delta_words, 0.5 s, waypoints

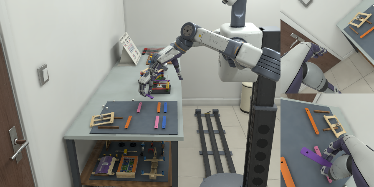R 3 652 1642, -1 100 0, -85 0 -52, 15, tips 15 32 125, 24 61 125, 6 62 125, -10 41 63, -22 39 57. L 95 394 1172, 0 100 0, 98 0 -20, 96, tips 15 12 123, 21 -106 124, 4 -106 125, -13 -107 122, -28 -104 102. Base. Camera 761, -2 37 93, 100 6 0

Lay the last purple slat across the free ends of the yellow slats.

R right 43 up 23 away 117 ccw 23 close 15t500504499i500498499m500499500r500500500l500500501 L right 0 tipaway 0
